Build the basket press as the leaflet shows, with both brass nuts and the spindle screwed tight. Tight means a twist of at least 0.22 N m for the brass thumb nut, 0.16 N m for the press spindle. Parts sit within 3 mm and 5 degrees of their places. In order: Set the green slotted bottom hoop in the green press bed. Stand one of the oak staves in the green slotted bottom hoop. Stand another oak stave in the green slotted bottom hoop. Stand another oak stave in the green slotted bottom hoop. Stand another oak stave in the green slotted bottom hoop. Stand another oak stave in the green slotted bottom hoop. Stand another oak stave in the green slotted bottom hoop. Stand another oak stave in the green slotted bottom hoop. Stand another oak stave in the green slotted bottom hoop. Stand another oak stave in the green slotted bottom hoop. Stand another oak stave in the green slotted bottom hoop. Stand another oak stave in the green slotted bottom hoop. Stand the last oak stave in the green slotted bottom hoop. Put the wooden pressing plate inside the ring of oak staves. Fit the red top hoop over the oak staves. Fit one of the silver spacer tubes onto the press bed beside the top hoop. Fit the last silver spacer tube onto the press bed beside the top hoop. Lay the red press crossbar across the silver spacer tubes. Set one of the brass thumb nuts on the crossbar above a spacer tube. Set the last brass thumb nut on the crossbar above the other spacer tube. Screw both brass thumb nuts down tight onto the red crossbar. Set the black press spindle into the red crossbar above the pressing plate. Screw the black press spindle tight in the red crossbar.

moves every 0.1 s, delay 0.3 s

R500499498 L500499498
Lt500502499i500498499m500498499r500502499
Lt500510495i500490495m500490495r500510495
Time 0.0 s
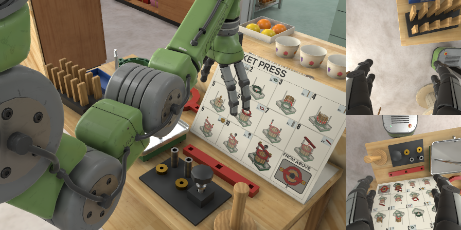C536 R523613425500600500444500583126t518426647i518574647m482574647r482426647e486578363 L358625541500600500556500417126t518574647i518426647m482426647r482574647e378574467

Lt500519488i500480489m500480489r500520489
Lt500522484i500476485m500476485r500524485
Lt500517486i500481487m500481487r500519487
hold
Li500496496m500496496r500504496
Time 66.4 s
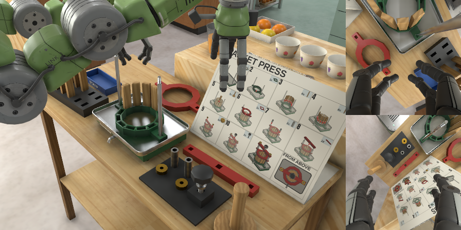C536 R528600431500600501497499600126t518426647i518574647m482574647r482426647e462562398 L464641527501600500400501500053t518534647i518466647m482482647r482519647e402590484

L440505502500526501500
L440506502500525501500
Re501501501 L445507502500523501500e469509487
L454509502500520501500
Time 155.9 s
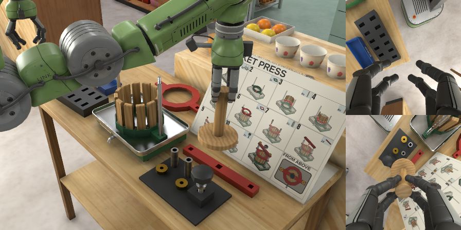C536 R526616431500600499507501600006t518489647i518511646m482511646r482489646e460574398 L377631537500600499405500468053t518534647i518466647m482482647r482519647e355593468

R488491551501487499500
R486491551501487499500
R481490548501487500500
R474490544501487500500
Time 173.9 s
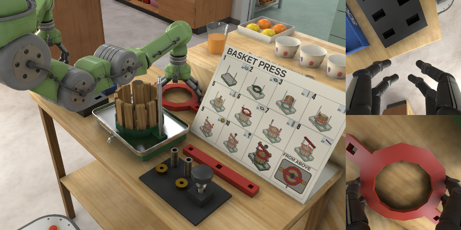C536 R504683531500600500401500512126t520415638i518584639m482583639r482414638e459617468 L382670573500600500405500469053t518534647i518466647m482482647r482519647e359633504

R499493499
hold
hold
R500497498e501497501 Le500497500
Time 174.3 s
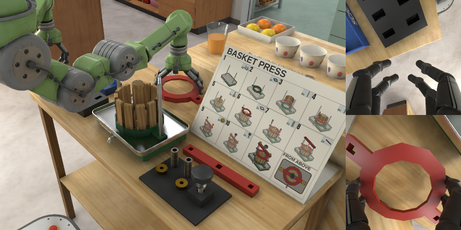C536 R504675532500600500401500512126t520415638i518584639m482583639r482414638e459614468 L382670573500600500405500469053t518534647i518466647m482482647r482519647e359633504

R500495498e501495501 L499496498e500494500
R499491498e501491501 L499492498e500492500
R499486498e501487501 L500487499e501488501
R500480499e501482502 L500482499e501483502
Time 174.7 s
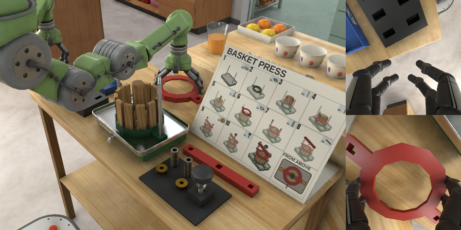C536 R504675532500600500401500512126t520415638i518584639m482583639r482414638e459613468 L382670573500600500405500469053t518534647i518466647m482482647r482519647e359632504

R500476499e501479502 L500477499e501479502
R499472499t498531509i501450509m501451509r501556510e501476501 L499473498e501476502
R499473498i501450509m501451509r501556510e501475501 L499474498e501476501
R499475498i501450509m501451509r501556510e501475501 L499476499e501477501
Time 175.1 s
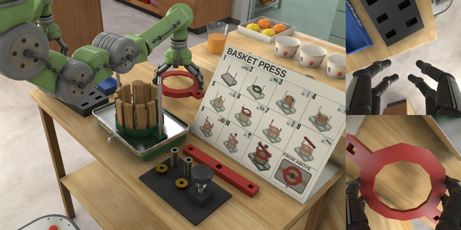C536 R504669532500600500401500512126t520415638i518584639m482583639r482414638e459608468 L382664573500600500405500469053t518534647i518466647m482482647r482519647e359627503

R500475498t498530509i501450510m501451509r501556510e501475502 L500476499e501477502
R500475499i501449510m501450509r501555510e501476502 L500476499e501477502
R500476499i501449510m501450509r501555510e501477501 L500477499e501478501
R499476498i501449510m501450510r501555510e501477501 L500477499e501478501
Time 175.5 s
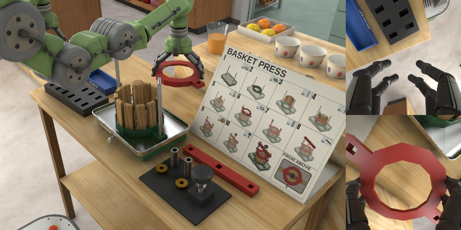C536 R504658532500600500401500512126t519415638i518584638m482584639r482415638e459598468 L382653573500600500405500469053t518534647i518466647m482482647r482519647e359617503

R499476498i501449510m501450510r501555510e501476501 L500477498e501478501
R499476498t498530509i501449510m501450509r501555510e501476501 L499477498e501478501
R499475499i501449510m501450509r501555510e501476502 L499477498e501478501
R500476499i502449510m502450509r502555510e501477502 L499477499e501478502
